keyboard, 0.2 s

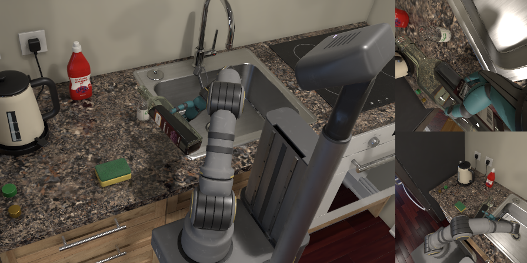R 16 926 1037, -79 0 -61, -8 99 10, 55, tips 16 8 105, 18 76 105, 4 76 105. Camera 1056, 7 68 73, 99 -10 0

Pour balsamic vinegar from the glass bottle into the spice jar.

> d2 f2 w1 e1 l1 x15
